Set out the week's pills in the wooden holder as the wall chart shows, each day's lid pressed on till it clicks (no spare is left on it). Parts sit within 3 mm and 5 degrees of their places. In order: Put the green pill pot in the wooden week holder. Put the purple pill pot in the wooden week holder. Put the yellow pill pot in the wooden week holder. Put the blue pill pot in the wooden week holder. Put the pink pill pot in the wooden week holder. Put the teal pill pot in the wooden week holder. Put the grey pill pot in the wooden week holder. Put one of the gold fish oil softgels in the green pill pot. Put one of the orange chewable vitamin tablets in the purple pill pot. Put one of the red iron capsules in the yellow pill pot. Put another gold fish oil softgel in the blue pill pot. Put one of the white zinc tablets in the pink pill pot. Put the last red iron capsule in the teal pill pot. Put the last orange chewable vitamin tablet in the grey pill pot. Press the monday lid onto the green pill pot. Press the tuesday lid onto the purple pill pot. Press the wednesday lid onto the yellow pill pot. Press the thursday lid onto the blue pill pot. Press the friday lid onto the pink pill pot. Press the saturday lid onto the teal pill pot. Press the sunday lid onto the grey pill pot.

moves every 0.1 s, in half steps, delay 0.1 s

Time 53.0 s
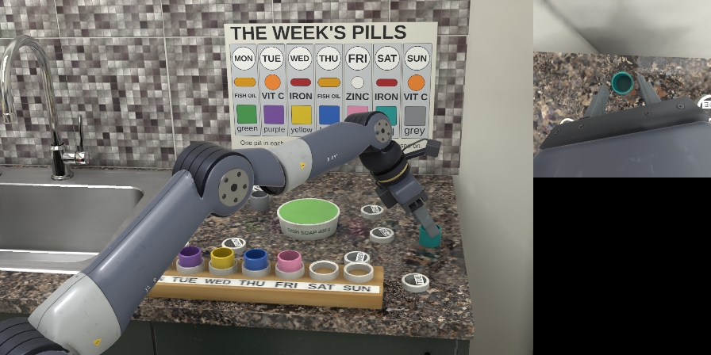C523 R567656569550586510519500402054e474601507

R504506501
hold
hold
hold
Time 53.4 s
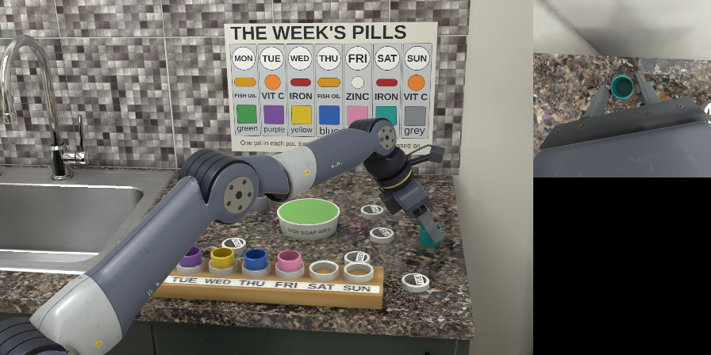C523 R568658569550586510519500402054e475603508

R498498498500500500474
hold
hold
hold
hold
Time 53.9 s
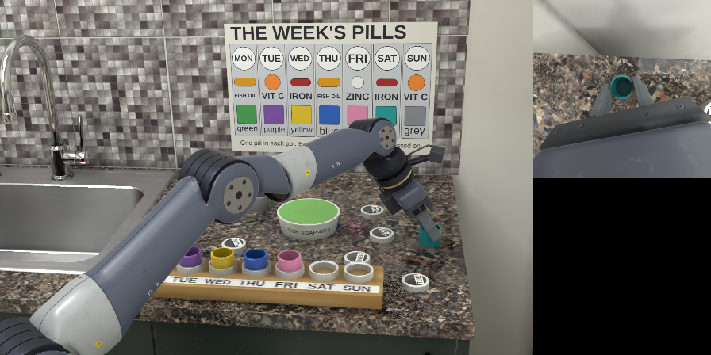C523 R568658569550586510519500402040e475603508

hold
R498490498
R497478497
R489462494
R479448485
